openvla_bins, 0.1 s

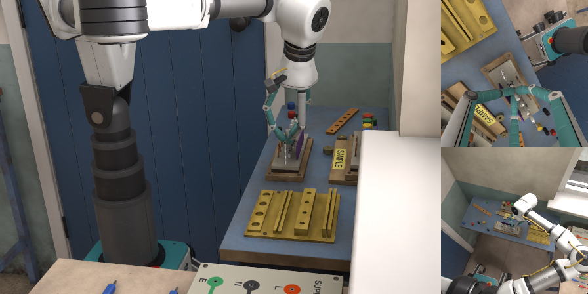R 143 -21 1230, -3 76 65, -28 -63 73, 3, tips 0 -7 200, 8 4 201, -7 4 201. Base. Camera 569, -7 -91 -41

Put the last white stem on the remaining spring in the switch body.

128 129 128 128 128 128 0 128 128 128 128 128 128 128 128 128 128 128 128
